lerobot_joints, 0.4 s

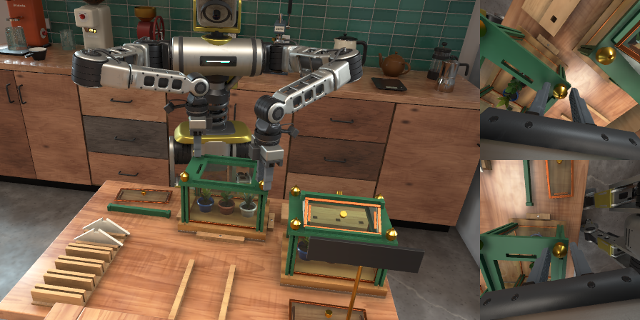R joints 96 29 -104 135 -94 79 -164, 261 -74 192, 0 0 -100, -100 0 0, 35. L joints 100 27 -110 93 -81 75 165, 464 99 191, 0 0 -100, 98 20 0, 35. Torso joints 480. Base. Camera 1378 -117 735, -88 14 -46, 14 99 5
{"right_j1.pos": 96.2, "right_j2.pos": 29.3, "right_j3.pos": -103.5, "right_j4.pos": 135.4, "right_j5.pos": -93.9, "right_j6.pos": 78.8, "right_j7.pos": -164.4, "right_grip.pos": 32, "left_j1.pos": 99.9, "left_j2.pos": 26.6, "left_j3.pos": -109.8, "left_j4.pos": 92.6, "left_j5.pos": -81.5, "left_j6.pos": 74.5, "left_j7.pos": 164.7, "left_grip.pos": 32, "t1.pos": 479.8, "forward.pos": 0.0, "left.pos": 0.0, "turn_left.pos": 0.0}

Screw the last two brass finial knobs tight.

{"right_j1.pos": 96.1, "right_j2.pos": 29.3, "right_j3.pos": -103.6, "right_j4.pos": 135.4, "right_j5.pos": -94.2, "right_j6.pos": 78.8, "right_j7.pos": -164.4, "right_grip.pos": 0, "left_j1.pos": 99.9, "left_j2.pos": 26.6, "left_j3.pos": -109.8, "left_j4.pos": 92.6, "left_j5.pos": -81.5, "left_j6.pos": 74.5, "left_j7.pos": 164.7, "left_grip.pos": 0, "t1.pos": 479.8, "forward.pos": 0.0, "left.pos": 0.1, "turn_left.pos": 0.0}
